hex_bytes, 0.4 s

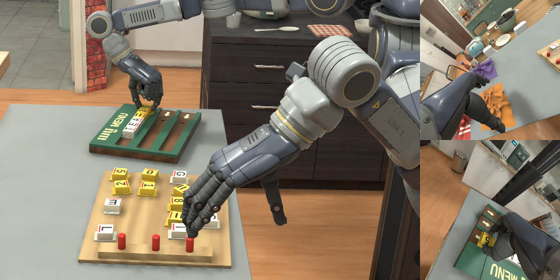R -129 675 1682, 2 100 -1, 98 -2 -19, 12, tips 15 28 124, 15 65 125, 6 45 63, -10 43 56, -22 41 51. L 58 468 787, 0 100 0, 99 0 14, 96, tips 15 12 123, 21 -106 124, 4 -106 125, -13 -107 122, -28 -104 102. Base. Camera 716, 2 41 91, 100 -5 0

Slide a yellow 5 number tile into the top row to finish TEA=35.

7077FC7F5800800800FFF800800800800800800800800800800800800800800800800800800800800800000800800800800800800800800800800800800800800800800800800
